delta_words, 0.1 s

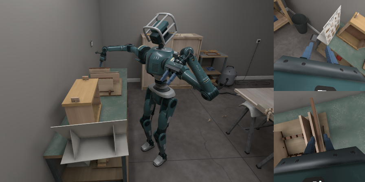R -443 618 1744, -35 94 -2, -8 -1 100, 30. L 168 377 794, -60 70 -39, -54 1 84, 42. Base. Camera 840, 0 49 87, 100 0 0

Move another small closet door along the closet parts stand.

R left 12 down 31 near 1 tipaway 0 L left 1
